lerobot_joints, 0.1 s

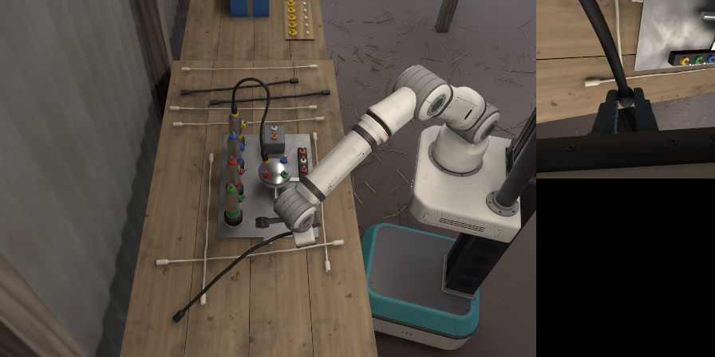R joints -53 45 73 -9 83 31, 434 441 1008, -8 -38 -92, 43 -85 31, 18. Torso joints 531. Base. Camera 337 1122 2057, 18 -61 -77, -96 -28 0
{"j1.pos": -53.3, "j2.pos": 45.3, "j3.pos": 72.9, "j4.pos": -9.4, "j5.pos": 82.6, "j6.pos": 31.2, "grip.pos": 16, "t1.pos": 531.2, "forward.pos": 0.0, "left.pos": 0.0, "turn_left.pos": 0.0}

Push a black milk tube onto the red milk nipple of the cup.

{"j1.pos": -54.4, "j2.pos": 41.3, "j3.pos": 78.4, "j4.pos": -17.0, "j5.pos": 75.8, "j6.pos": 35.2, "grip.pos": 0, "t1.pos": 531.2, "forward.pos": 0.2, "left.pos": 0.0, "turn_left.pos": 0.0}
